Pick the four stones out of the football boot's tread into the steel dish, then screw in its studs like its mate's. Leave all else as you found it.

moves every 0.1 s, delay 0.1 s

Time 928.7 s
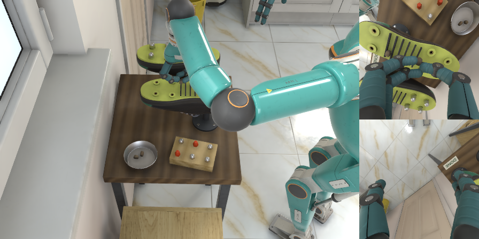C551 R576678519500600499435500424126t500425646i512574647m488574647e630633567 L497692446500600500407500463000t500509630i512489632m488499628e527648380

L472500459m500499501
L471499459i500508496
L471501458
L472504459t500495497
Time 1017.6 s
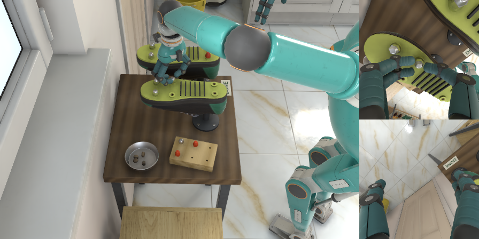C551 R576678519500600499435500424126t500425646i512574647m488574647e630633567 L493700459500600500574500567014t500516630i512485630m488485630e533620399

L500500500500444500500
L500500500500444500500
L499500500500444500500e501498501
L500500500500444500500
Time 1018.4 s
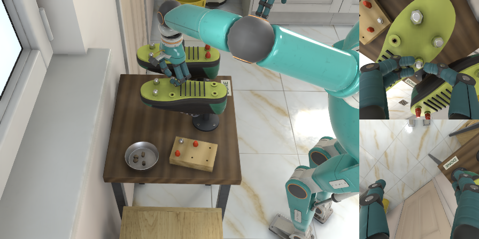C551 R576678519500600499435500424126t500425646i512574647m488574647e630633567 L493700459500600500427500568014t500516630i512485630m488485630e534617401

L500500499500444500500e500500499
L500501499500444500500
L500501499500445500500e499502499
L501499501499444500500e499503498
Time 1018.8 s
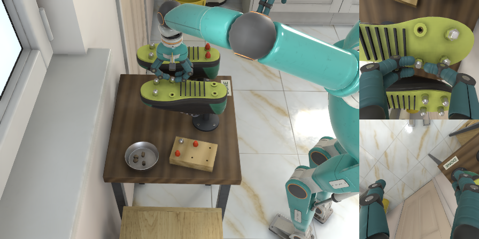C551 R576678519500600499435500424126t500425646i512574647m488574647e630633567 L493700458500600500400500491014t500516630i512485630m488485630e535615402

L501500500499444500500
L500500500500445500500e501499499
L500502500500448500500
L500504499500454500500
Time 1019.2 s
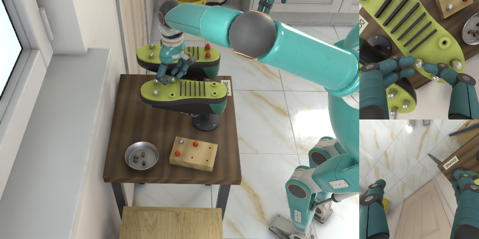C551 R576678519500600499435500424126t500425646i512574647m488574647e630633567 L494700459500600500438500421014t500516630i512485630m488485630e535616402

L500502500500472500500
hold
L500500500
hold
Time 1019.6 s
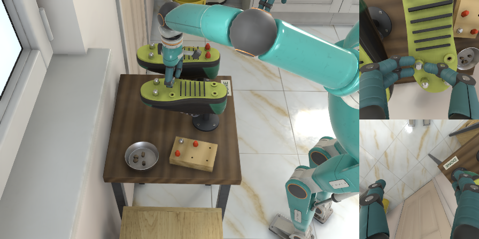C551 R576678519500600499435500424126t500425646i512574647m488574647e630633567 L494701458500600500478500402014t500516630i512485630m488485630e535615403

Lt500496500i500504500m500504500
L500500500500501500500t500495500i500505500m500505500
L500500500500502500500t500495500
L500500500500504500500t500501500i500505500m500505500
L500500501500508500500i500505500m500505500
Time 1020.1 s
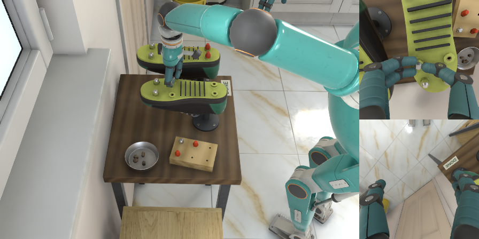C551 R576678519500600499435500424126t500425646i512574647m488574647e630633567 L493701458500600500477500403006t500513630i512489630m488489630e535615403

L500500501500521500500i500505500m500499500e498505495
L499500500500536500500t500498499i500501500m500501500
L499500499500548500500t500494497i500502498m500502498
L499501499500553500500t500492496i500504497m500505497
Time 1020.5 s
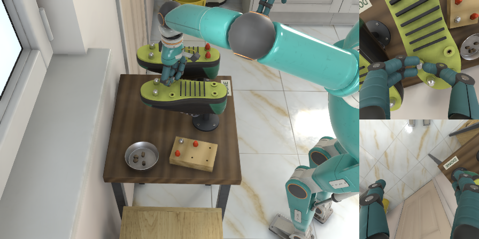C551 R576678519500600499435500424126t500425646i512574647m488574647e630633567 L494701459500600500448500415006t500515630i512492631m488490631e534616402

L499501500500556500500t500492496i500506496m500506497
L499500500500556500500i500507495m500507496e497507496
L499500500500556500500t500492495
L499500500500556500500t500491495i500509495m500509496
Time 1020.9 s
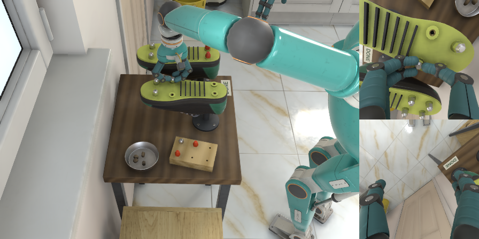C551 R576678519500600499435500424126t500425646i512574647m488574647e630633567 L493701459500600500402500479005t500513629i512491631m488490631e534618400

L499500500500556500500
L499500500500556500500e497507497
L499501500500556500500
L499501500500556500500
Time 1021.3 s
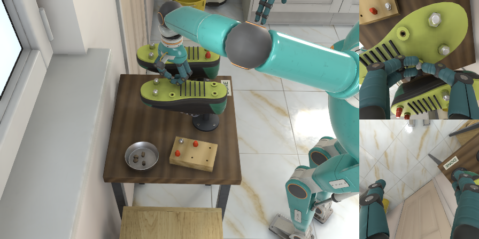C551 R576678519500600499435500424126t500425646i512574647m488574647e630633567 L493701459500600500418500558004t500513630i512491631m488490631e533620399

L499501500500556500500
L499501500500556499500e498507496
L500500500500556499500
L500500500500556500500
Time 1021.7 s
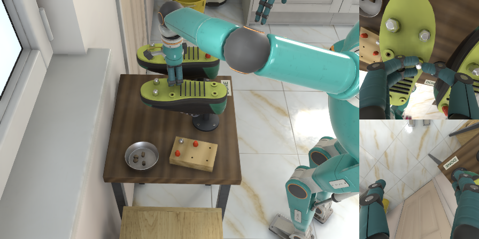C551 R576678519500600499435500424126t500425646i512574647m488574647e630633567 L493701459500600500488500599004t500513630i512491631m488490631e532623398

L500501500500556500500
L500500500500556500500
L500500500500556500500
L500500500500556500500
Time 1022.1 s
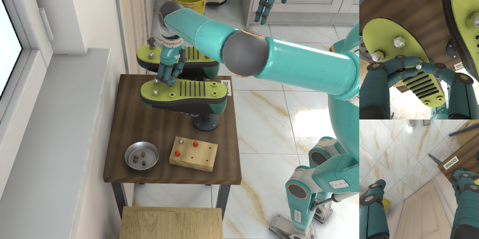C551 R576678519500600499435500424126t500425646i512574647m488574647e630633567 L494701459500600500565500576004t500513630i512492632m488491631e532623397

L500500500500556499500
L500500500500556499500
L500500500500556500500t500491495i500509493m500508495
L500500500500555500500
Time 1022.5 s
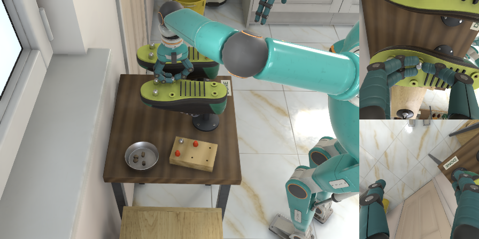C551 R576678519500600499435500424126t500425646i512574647m488574647e630633567 L494701459500600500600500504004t500513630i512492632m488491631e532624397

L500500500500552500500
L499500500500544499500
L499500500500526499500
L500500500500509500500
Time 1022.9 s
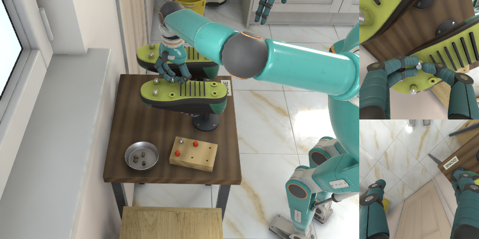C551 R576678519500600499435500424126t500425646i512574647m488574647e630633567 L494701459500600500576500435004t500513630i512492631m488491631e532624397

hold
Lt500493497i500508494m500507496
Lt500496498i500506496m500505497
Lt500499499i500502499m500502499
Lt500501500i500499500m500499500
L500500500500499500500t500502500i500497500m500498500
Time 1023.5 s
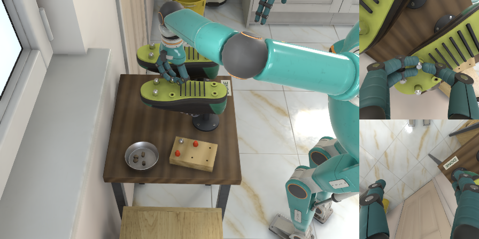C551 R576678519500600499435500424126t500425646i512574647m488574647e630633567 L494701459500600500570500429005t500513630i512492632m488491631e532624397

L500500500500498500500t500504500i500496500m500496500
L500500500500497500500t500505500i500495500m500495500
L500500500500494500500t500501500i500495500
L500498500500481500500
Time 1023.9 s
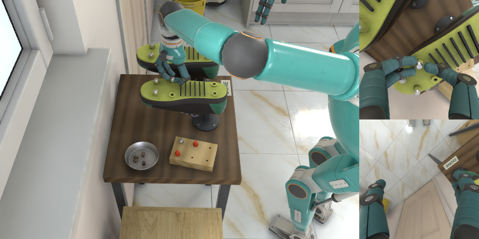C551 R576678519500600499435500424126t500425646i512574647m488574647e630633567 L494701459500600500573500432013t500518630i512487631m488487631e532624397

L500497500500466500500
L500498500500454500500i500499499
L500500501500447500500i500500499
L500500501500444500500m500500499
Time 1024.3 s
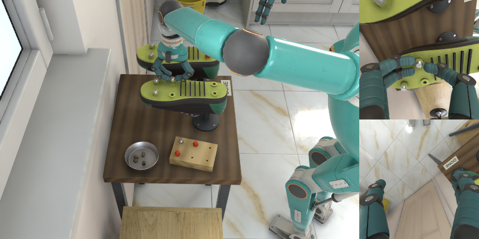C551 R576678519500600499435500424126t500425646i512574647m488574647e630633567 L494700459500600500598500479014t500516630i512485631m488485631e532623397

L500500501500444501500e501498500
L500500500500444501500
L499500499500444500500
L499499500500445500500
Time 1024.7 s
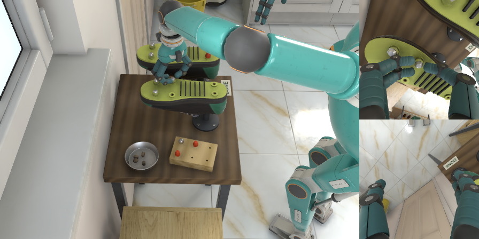C551 R576678519500600499435500424126t500425646i512574647m488574647e630633567 L494700459500600500582500558014t500516630i512485631m488485630e533621398

L500500500500444500500
L500500500500444500500e501497502
L500500500500444500500
L500501500500443500500
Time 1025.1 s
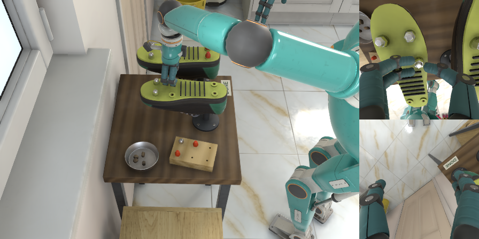C551 R576678519500600499435500424126t500425646i512574647m488574647e630633567 L493700459500600500513500599014t500516630i512485631m488485630e533619400

L500500500500444501500
L500500500500444500500e502495503
L500500500500444500500
L500500499500444500500
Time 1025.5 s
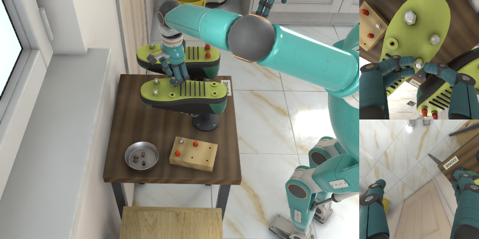C551 R576678519500600499435500424126t500425646i512574647m488574647e630633567 L493700459500600500443500582014t500516630i512485631m488485630e534617401

L500500500500444500500e501498501
L500500500500444500500e499502499
L500501499499444500500e500501500
L500500500500444500500e500500500
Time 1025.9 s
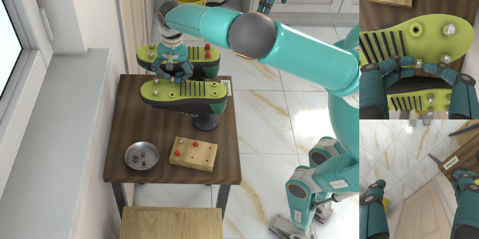C551 R576678519500600499435500424126t500425646i512574647m488574647e630633567 L493700459500600500400500504014t500516630i512485631m488485630e535616402

L500500500500444500500
L500500500500443500500e499502499
L500500500500444500500
L500502499500450500500e499502499
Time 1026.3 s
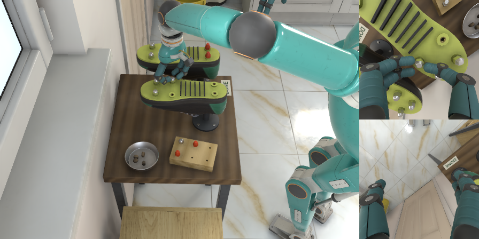C551 R576678519500600499435500424126t500425646i512574647m488574647e630633567 L493700459500600500430500428014t500516630i512485631m488485630e535615402

L501502501500459500500e499502499
L501503500500475500500
L500501500500491500500
hold
